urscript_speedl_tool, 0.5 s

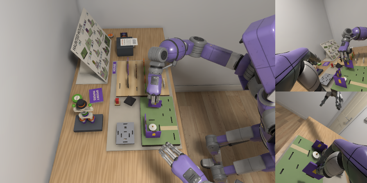R 87 764 555, -1 100 -5, -17 -5 -98, 0, tips 15 40 125, 24 54 126, 6 55 125, -10 42 56. L 141 657 231, -10 82 57, 68 47 -56, 96, tips 15 12 123, 21 -106 124, 4 -106 125, -13 -107 122. Base. Camera 887, 0 78 62, 100 0 0

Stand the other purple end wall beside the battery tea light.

speedl(in_tool([-0.010, 0.099, 0.049, -0.01, 0.03, -0.33]), a=5) # right
rq_move(255) # right
set_thumb([0.000, 0.000, 0.000]) # right
set_index([0.000, 0.000, 0.000]) # right
set_middle([0.000, 0.000, 0.000]) # right
set_ring([0.000, 0.000, 0.000]) # right
speedl(in_tool([0.000, 0.000, 0.000, 0.00, 0.00, 0.00]), a=5) # left
rq_move(0) # left
set_thumb([0.000, 0.000, 0.000]) # left
set_index([0.000, 0.000, 0.000]) # left
set_middle([0.000, 0.000, 0.000]) # left
set_ring([0.000, 0.000, 0.000]) # left
set_base([0.000, 0.000, 0.000])
